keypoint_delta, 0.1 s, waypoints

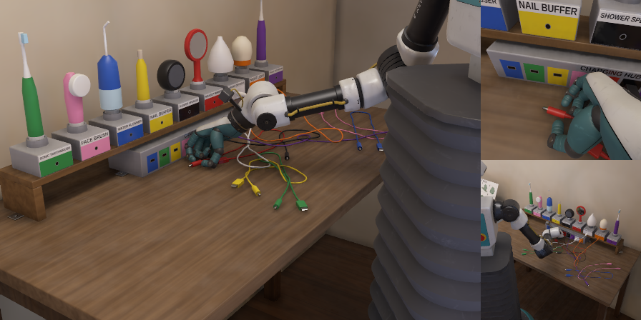R -108 536 1284, -37 85 -37, -72 0 69, 13, tips 18 27 106, 17 66 108, 6 44 75, -10 40 66, -22 39 60. Base. Camera 533, 0 38 93, 100 1 0

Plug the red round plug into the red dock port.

R500501500497500503504501497t500505500i501495500m501500499r500500500l501500499 B500500500
